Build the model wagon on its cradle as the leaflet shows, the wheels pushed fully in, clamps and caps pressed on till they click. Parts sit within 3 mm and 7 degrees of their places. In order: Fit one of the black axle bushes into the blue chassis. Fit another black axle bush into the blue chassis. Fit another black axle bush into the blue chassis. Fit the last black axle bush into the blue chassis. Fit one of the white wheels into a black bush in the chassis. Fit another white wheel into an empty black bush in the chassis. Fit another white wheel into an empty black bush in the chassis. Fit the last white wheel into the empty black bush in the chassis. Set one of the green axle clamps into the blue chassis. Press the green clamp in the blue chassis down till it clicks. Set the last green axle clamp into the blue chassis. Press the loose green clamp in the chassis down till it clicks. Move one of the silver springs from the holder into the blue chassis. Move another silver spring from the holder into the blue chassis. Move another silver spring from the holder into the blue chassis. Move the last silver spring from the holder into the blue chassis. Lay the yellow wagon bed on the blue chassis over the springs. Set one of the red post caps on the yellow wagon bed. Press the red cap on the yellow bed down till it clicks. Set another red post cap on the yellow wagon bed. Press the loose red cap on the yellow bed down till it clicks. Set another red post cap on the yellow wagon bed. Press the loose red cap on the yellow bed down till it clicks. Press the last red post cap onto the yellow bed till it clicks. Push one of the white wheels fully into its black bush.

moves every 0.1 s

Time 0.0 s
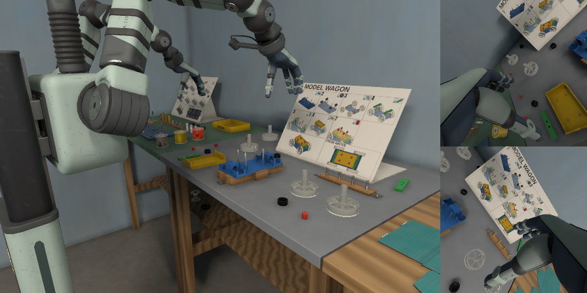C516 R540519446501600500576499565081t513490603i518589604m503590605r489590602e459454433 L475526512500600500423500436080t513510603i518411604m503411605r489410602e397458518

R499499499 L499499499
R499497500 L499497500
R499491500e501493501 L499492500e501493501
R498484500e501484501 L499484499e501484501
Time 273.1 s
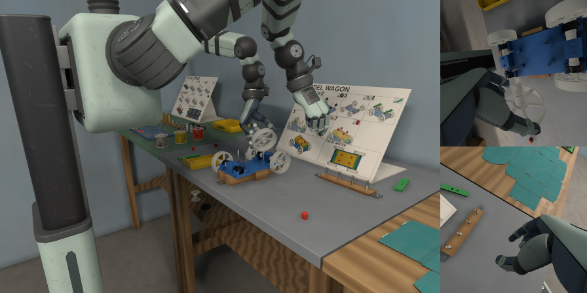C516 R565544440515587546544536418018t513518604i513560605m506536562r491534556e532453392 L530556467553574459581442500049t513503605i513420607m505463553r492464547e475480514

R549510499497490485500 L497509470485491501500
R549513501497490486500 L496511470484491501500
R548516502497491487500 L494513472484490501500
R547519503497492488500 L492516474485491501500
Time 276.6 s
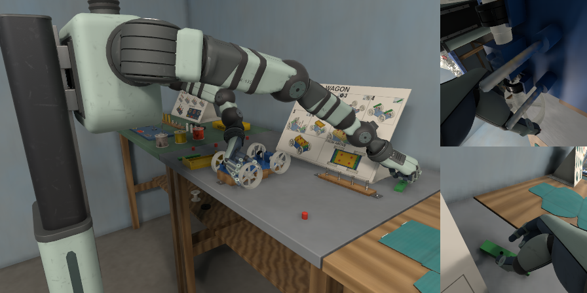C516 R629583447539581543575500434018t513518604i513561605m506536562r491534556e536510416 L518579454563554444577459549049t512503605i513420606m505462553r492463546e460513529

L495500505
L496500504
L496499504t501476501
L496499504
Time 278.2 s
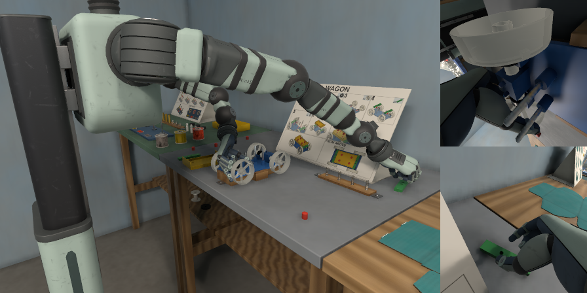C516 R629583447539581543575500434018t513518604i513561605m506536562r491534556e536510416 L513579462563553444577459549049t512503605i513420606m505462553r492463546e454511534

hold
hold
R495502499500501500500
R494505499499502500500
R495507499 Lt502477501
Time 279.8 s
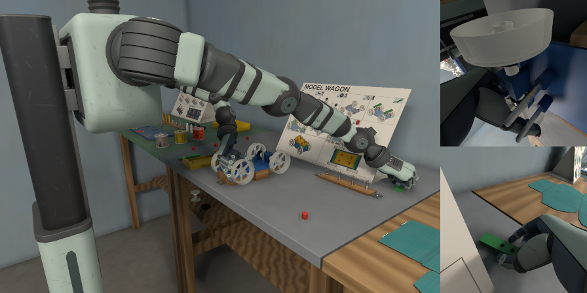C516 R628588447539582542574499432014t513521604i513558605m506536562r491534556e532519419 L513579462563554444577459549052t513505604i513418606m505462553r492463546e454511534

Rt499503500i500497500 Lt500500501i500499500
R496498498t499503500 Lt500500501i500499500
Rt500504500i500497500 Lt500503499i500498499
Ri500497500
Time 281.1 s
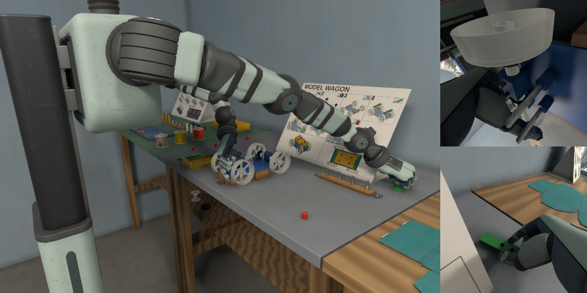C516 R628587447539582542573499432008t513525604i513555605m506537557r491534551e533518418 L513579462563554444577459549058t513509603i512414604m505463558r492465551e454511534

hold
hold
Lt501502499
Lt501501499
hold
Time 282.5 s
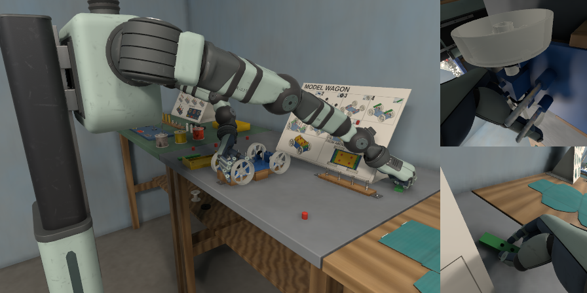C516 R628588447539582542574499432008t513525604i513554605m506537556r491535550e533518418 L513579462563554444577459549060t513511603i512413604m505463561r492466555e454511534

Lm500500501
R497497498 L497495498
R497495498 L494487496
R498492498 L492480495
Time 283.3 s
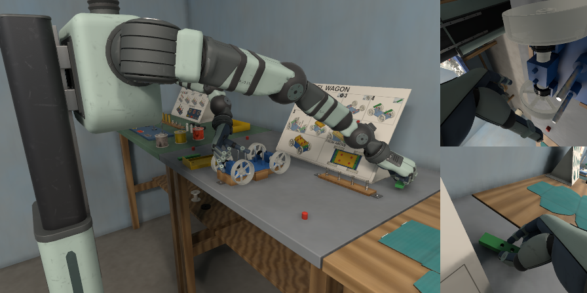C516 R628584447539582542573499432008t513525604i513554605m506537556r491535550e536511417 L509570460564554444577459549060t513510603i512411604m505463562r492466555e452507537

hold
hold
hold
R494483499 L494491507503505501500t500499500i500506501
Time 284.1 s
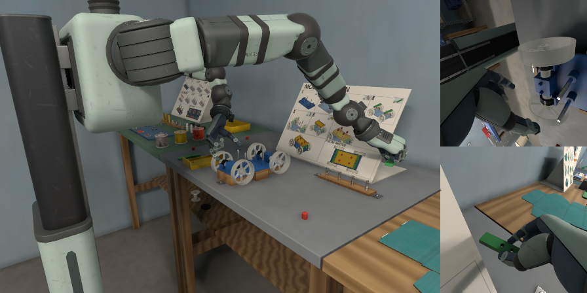C516 R618567449540582542574499432008t513525604i513554605m506537556r491535550e540488412 L503565470551564442586455526044t513501605i513425605m505463562r492466555e452497538

R458470505500498501500t501508498i501493498m500501498r500501498 L483498527512514502500t500489500i500511500
R455475506500496500500i501492498 L482500526512515503500t500489500i500511500
R454478506500494500500t500509497i501490497m500500498r500501498 L483501526512515503500t500489500i500505500
R453482506500491501500t501510497i502489497 L483502526512514502500t500490500i500505500
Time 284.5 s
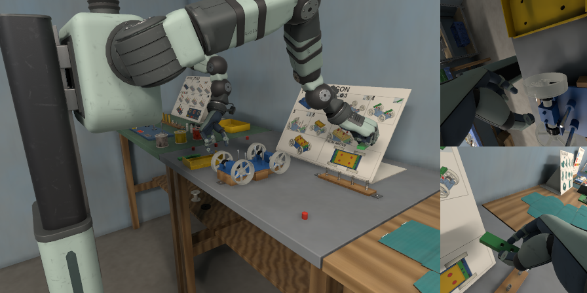C516 R599556453536582545579500438008t514526604i513554605m506537554r491536548e538471408 L495566483536575445590456498026t513488605i513436605m505463562r492466555e454488536

R452485506500488501500 L482503525513514502500t500499500
R451487506500486500500m500500499 L482503525513515503500t500497500i501509499m500500498r500500499e509479491
R450489506500485500500t500510497 L482503526512515503500t500501500i500502500m501500500r500500501e508480491
R451491506500484500500 L483504525512514502500t500496500m500500501e507483491
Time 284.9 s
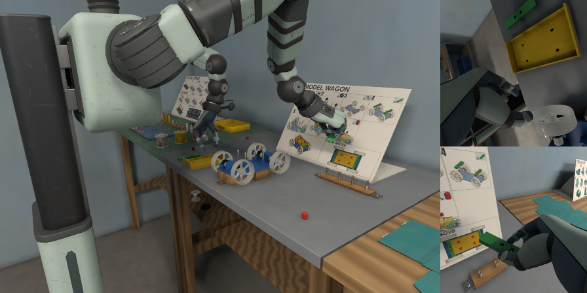C516 R578551456526582552590499457007t514526604i513554605m506537553r491536547e535461404 L488568494522586453587461470020t513486605i513441605m506463561r492466555e456479533

R451493507500483500500t500508498i501491498r500500499 L482505525512514502500t500496499i500502500m500500501r500500501e508482489
R452495507500483501500t500507498i501493498 L482505526512514502500t500499500i500499500e507485490
R453496507500483501500t500504499i500496499r500500501 L482505526513514502500t500499500e508487489
R454498506500482500500m499500502 L482506525513515502500e509488488
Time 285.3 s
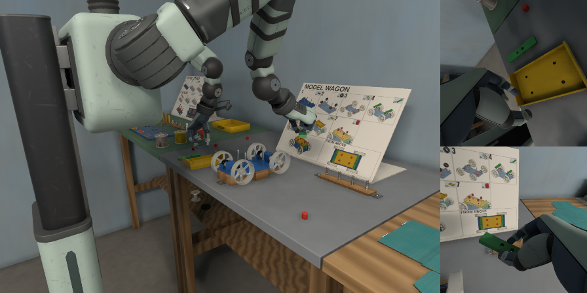C516 R557549461511582557598500481008t513525604i513554605m506537553r491536547e532455403 L480571507511594467579471445019t513483604i513440605m505463562r492466556e459472529

R456500506500482500500r500499502 L482507524512515502500e509493490
R457502506500482500500m500500502r500499502 L482508524512514502500
R457503506500482500500 L482509525512514502500
R458505506500482500500 L482510525512514503500e512501489
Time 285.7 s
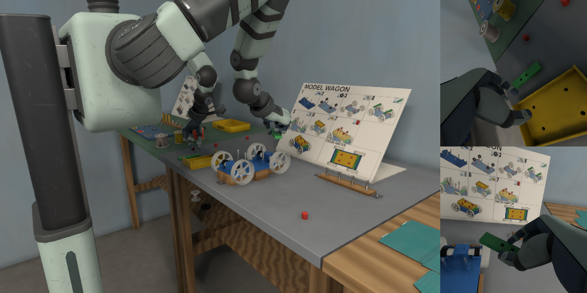C516 R538550464496582557600499509008t513525604i513554605m506537555r491535549e532455403 L473575518503598482565484425018t513483604i513439605m505463562r492466556e461471526

R459506506500482500500 L482511524512514502500e514502487
R460508506500482501500 L484511521511513502500
R460511506500482501500 L486512518509511502500
R461516506501482500500i501494498m500500501 L490513513507507501500
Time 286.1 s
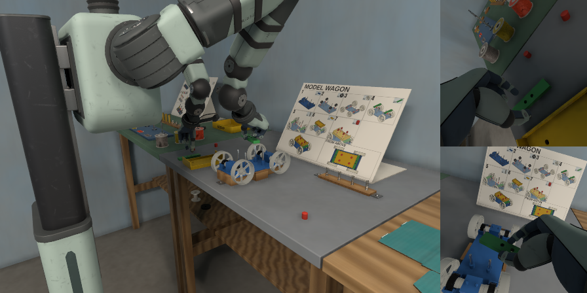C516 R520555468480582554594500535008t513525604i513554605m506537555r491535550e535460403 L467581528499600497550498414018t513483604i513439605m505463562r492466556e466473522

R463520506501483500500t500506499i501493498 L494512508505504500500
R469525505500486500500t500507499i501492498m499500500r500500499 L497506503
R477527504500489500500t500509498i501492498m500500498r500501498 L499501500500501500500
R487523502501493500500t500510497i501491497
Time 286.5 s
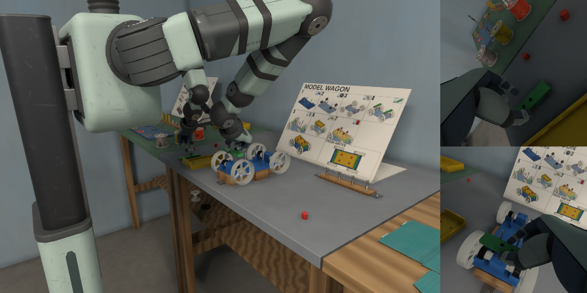C516 R508566470470582549585500553008t513526605i513554605m505537554r491536548e542478402 L466583530499600499548500412018t513483604i513439605m505463562r492466556e468476522

R495516500t501511497i502490497
R498508500t501509497i502491497m500501499r500500499
Rt500505499i501495499
Rt500504499i500496499m500500501r500500501
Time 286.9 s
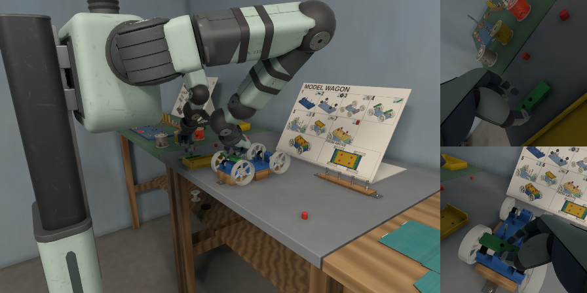C516 R507570470470582549585499553008t513525604i513554605m506538553r491536547e543485400 L466583530499600499548500412018t513483604i513439605m505463562r492466556e468476522

Rm500499502
R500500499r500499502 L499500499
R500502500m500500502 L499503499
R500503501499501501500 L500506500501500499500
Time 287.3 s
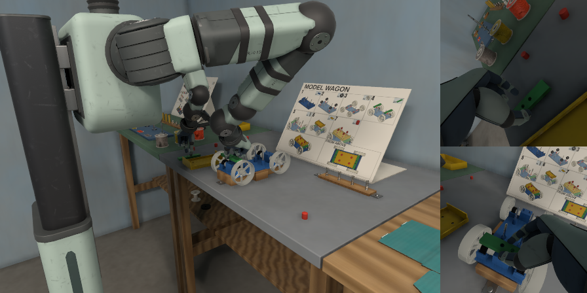C516 R508570470470582549585500553008t513525605i513554605m506537555r491535549e543485400 L466584529499600499548500412018t513483604i513439605m505463562r492466556e468477522

R500504502 L500508500
R500503502500501500500 L499508500
R499502501 L499506500
L499503500
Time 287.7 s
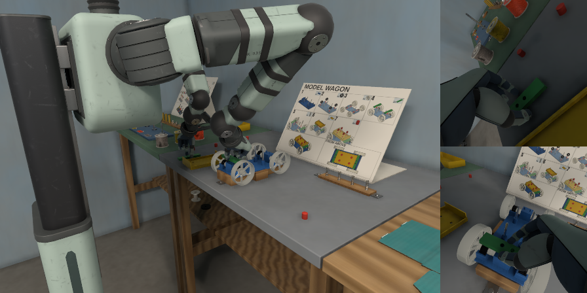C516 R508571472470582549585500552008t513525604i513554605m506537556r491535549e543485402 L466588530499600500548500412018t513483604i513439605m505463562r492466556e469480522

L499501499
hold
hold
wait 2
R500500499501499499500
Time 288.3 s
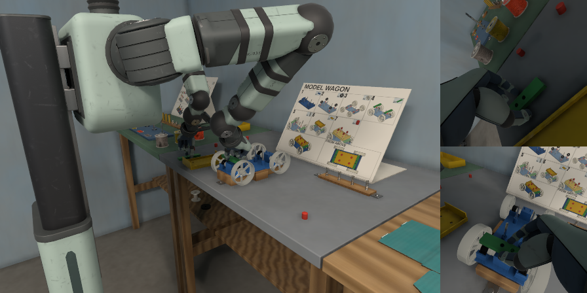C516 R508571472470582549585500552008t513525605i513554605m506537556r491535549e543486402 L466588530500600500548500412018t513483604i513439605m505463562r492466556e469481522

R500501499
R500503499
R499504499
R499504499
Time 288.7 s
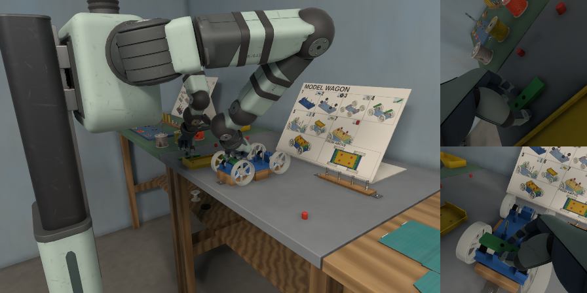C516 R508573471470582549585499553008t513525605i513554605m506537556r491535549e543488402 L466588530500600500548500412018t513483604i513439605m505463562r492466556e469480522

R499503500
hold
R499501499t501505499i501495499
Rt501506498i501494498
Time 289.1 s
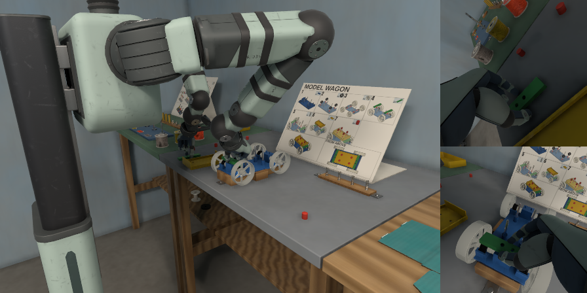C516 R508574471470582549585499553008t513525604i513554605m506537556r491535549e543488402 L466588530500600500548500412018t513483604i513439605m505463562r492466556e469480522

Rt501507498i501493498m500500499r500501499
R499500499t500504499i500496499
Rt499500500i500500501m500500501r500499500
R499499499t500499500i500501500m500500501r500499501
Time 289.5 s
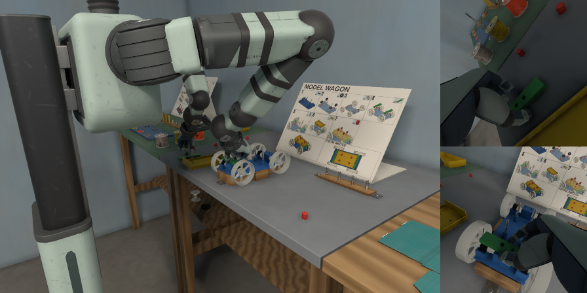C516 R508574471470582549585499553009t513525604i513555605m506537556r491535549e543488402 L466588530500600500548500412018t513483604i513439605m505463562r492466556e469481522

Ri500501500
R499497500t500499500
R499492500t500498500i500501500
R495491496t500494500i500505500
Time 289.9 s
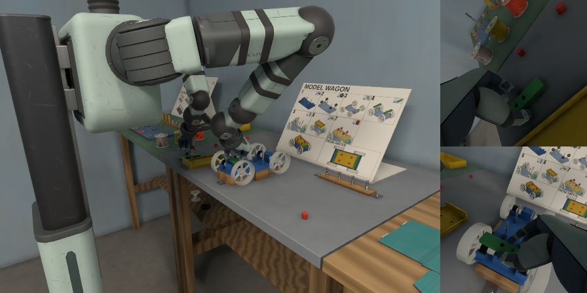C516 R508571471470582549585499553011t513523604i513556605m506537556r491535549e543487402 L466588530499600500548500412018t513483604i513439605m505463562r492466556e469481522

R487495491t499494500i500506500m500499503r500499503
R485499490i500504500m500499504r500499504
R492502494m499500505r500499505
R498503498
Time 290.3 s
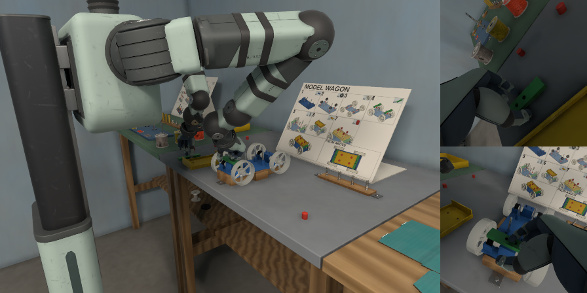C516 R504571468470582549585499553018t513518604i513561605m505536561r491533554e543489401 L466588530500600500548500412018t513483604i513439605m505463562r492466556e469480522

hold
Rm500500501
hold
Rr500500501
R499503499
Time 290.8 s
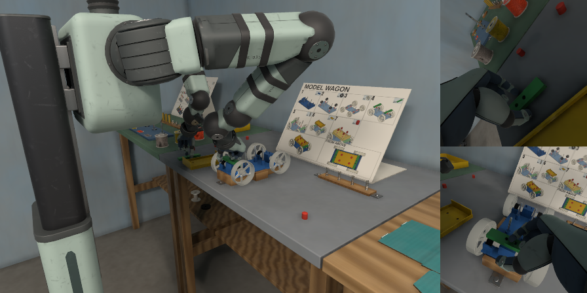C516 R504571469470582549585499553019t513518604i513561605m505537562r491533555e543489401 L466588530500600500548500412018t513483604i513439605m505463562r492466556e469481522

R499505499
R499507499i499501501
R499508499
Ri498502501
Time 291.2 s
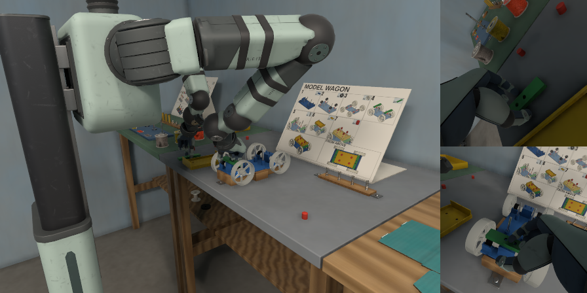C516 R504572469471581550585498553018t513518604i514559605m505537562r491533556e544490401 L466588529500600500548500412018t513483604i513439605m505463562r492466556e469481522

Ri498503501
hold
Ri497504501
Ri497505500
Rt500503500i499498500 Lt500497500i500502500
Rt500505500i499497500 L500499501t500495500i500504500
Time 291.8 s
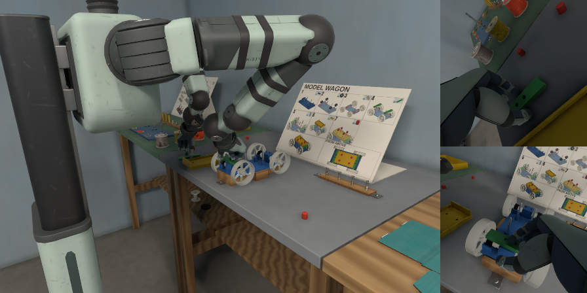C516 R504572469471581550585498553016t513519604i513558605m505537562r491533556e544491401 L466588529500600500548500412017t513482604i513440605m505463562r492466556e469481522

Rt500501500i500501500
Rt500505499i500496499r500500499 Lt500496500i500504500
Rt501508498i501492498m500500497r500500497 Lt500496500i500504500
Rt501511498i501489498 Lt500496500i500504500
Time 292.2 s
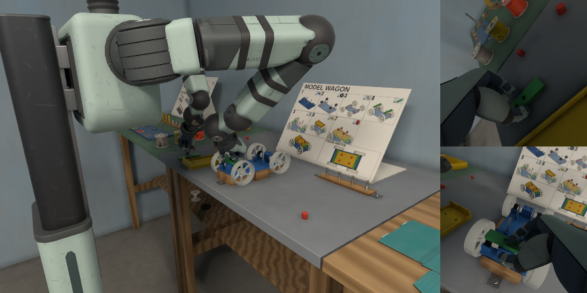C516 R504572469471581550585498552009t513525603i514556604m505537560r491533554e544491401 L466588530499600500548500412009t513477604i513445605m505463562r492466556e469480522

Ri500490498 Lt500496500i500504500
Rm500500497r500500498 Lt499500500i499500500
Rt500503499i500492498r500500498 Lt500496499i500504499r500500499
Ri500491498m500500497r500500498 Lt500492497i501508497m500500497r500500497
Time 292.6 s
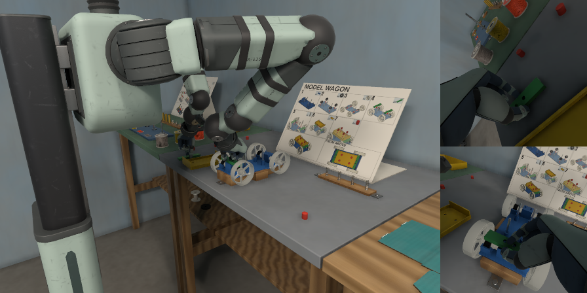C516 R505572469471581550585498552000t514532602i514553604m505537557r491533551e544491401 L466588530500600500548500412008t513476605i513446605m505463562r492466555e469480522

Rm500500497r500500498 Lt501489497i502511497
Rt499490503i498504502m500500505r500500504
R495502497t499490503i498507503 Lt501489497m500500497r500500498
R494496496498499501500i498508503 L500497500r500500498
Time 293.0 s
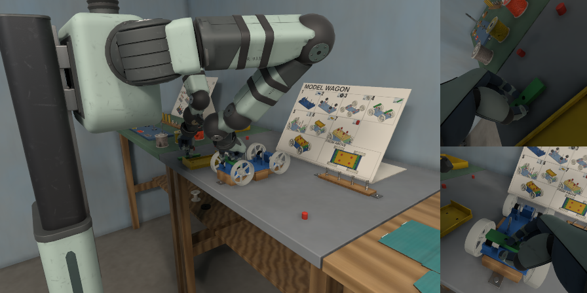C516 R503572468470582549585499553008t513525604i513554605m505536561r491533554e543490401 L466588530500600500548500412007t513475604i513447605m505463558r492466552e469480522

R502490496497497499500i498507502 L500494500i501510497m500500497r500500498
R515483495497495496500i499503500m500500501 L499492500m500500497r500500498
R527483492496492492500i500499499m500500501 L504489496500503500500
R535488490496490489500i501497499 L514485491500509500500m500500498r500500498
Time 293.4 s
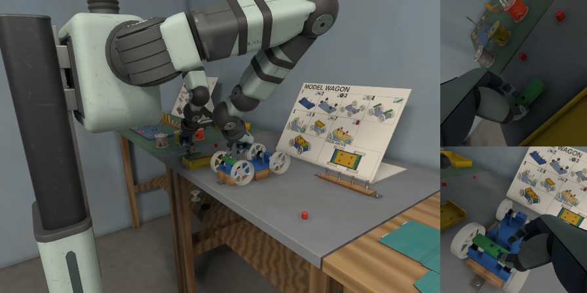C516 R512566466473587542579495561012t513523605i512557606m505537562r491533555e543478397 L468584529500600500545500410007t513475604i513447605m506463555r492466550e469477521

R540493489495489488500 L523483487500514500500
R541496489495489488500i500499500 L528484485500517500500m500499498r500499498
R540498490495488487500 L531485484500518500500
R540499491495488487500 L531486484500518500500
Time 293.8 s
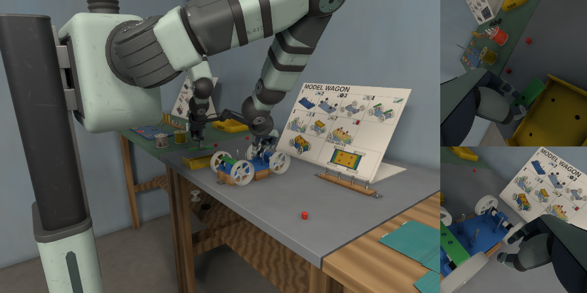C516 R530565460483594531566487574011t513523605i513556606m505537562r491533555e542471384 L481577522499600500520500402007t513475604i513447605m506462553r492465548e472471514

R539500491495489488500 L530486485500518500500e505490487
R539501490495489488500 L530487485500519500500r500499499
R539502490495489487500 L530488485500519500500
R539502490495489487500 L531488484500519499500
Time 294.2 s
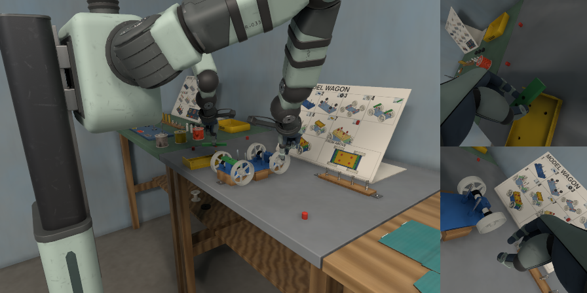C516 R548565455497598521549484586011t513523605i513556606m505537562r491533555e540468378 L494571515499600500492500400007t513475604i513447605m506462553r492464547e474466507

R539503490495489488500 L530489484499518499500
R539504490495489487500 L530489485500518500500
R539504491495488487500 L530490485500519500500
R539505491495488488500 L530490485500519500500
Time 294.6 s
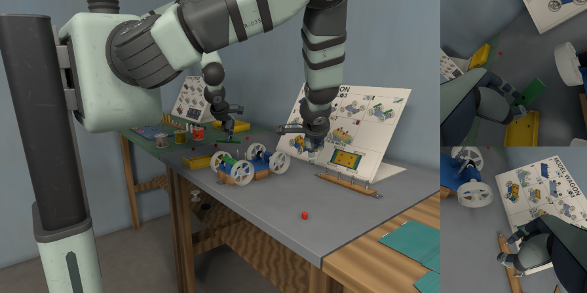C516 R566567449512598513530484594011t513523605i513556606m505537562r491533555e540469378 L508567507499600500464500407007t513475604i513447605m506462553r492464547e475462502

R539506490495489488500e504511503 L530491485500518500500
R538507489495489487500 L530492485500518499500
R538508490495489487500 L530493484499519499500
R538510490495489487500 L530494484499519500500
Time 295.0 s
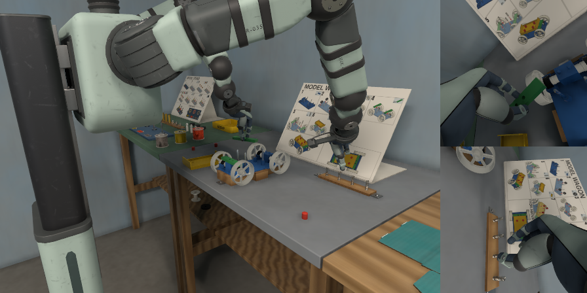C516 R585571444528596508511488599011t513523605i513556606m505537562r491533555e542473379 L521563500499600500439500421007t513475604i513447605m506462553r492464547e475460499

R536510491496490488500 L530497485500519500500
R532511491496491490500 L530499485500519500500
R524512493497493492500 L528503486500517500500
R514511496498495495500 L524508488500515499500
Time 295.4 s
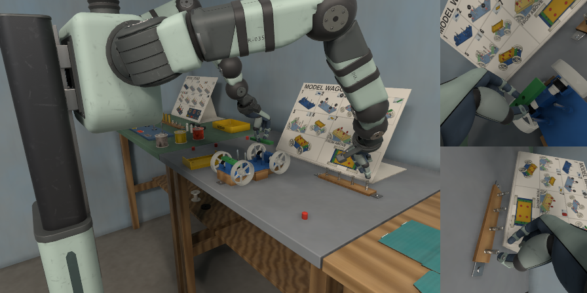C516 R598576440540592507497494600011t513523605i513556606m505537562r491533555e544480383 L534564493499600500420499440007t513475604i513447605m506462553r492464547e476462497

R506508499499498497500 L517512491500512499500e507516502
R501503500 L509513495500507499500
L502510498
L499505500
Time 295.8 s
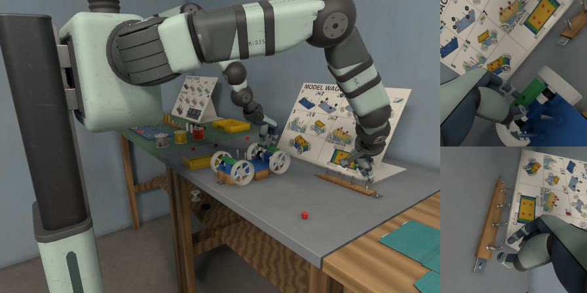C516 R599578440541591507496495600011t513523605i513556606m505537562r491533555e545483384 L538569491500600500415500447007t513475604i513447605m506462553r492464547e479467497

L499501500500500500500
hold
L498499500
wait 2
R498498501
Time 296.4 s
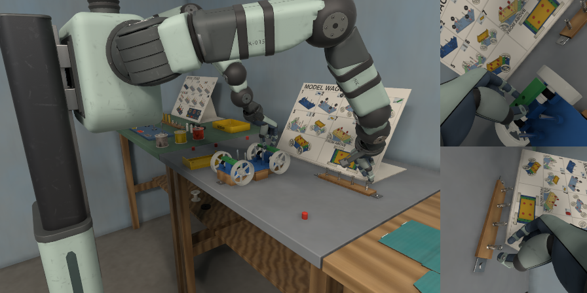C516 R599578439541591507496495600011t513523605i513556606m505537562r491533555e545483384 L538570491499600500415500447007t513475604i513447605m506462553r492464547e479467497

hold
R498499500
R498499500
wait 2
R499503500 L498502500499500500500
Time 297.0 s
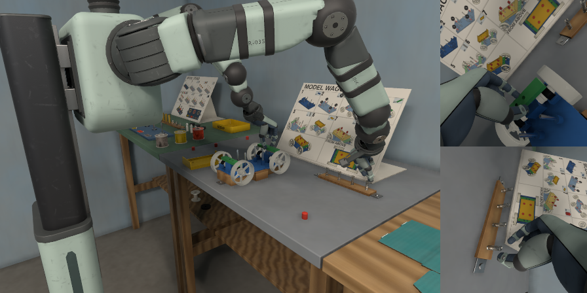C516 R599578440541591507496495600011t513523605i513556606m505537562r491533555e544483384 L538569491499600500415500447007t513475604i513447605m506462553r492464547e479467497

R500506500500499500500 L497504500498501500500
R500508500
R499508500
R499506500
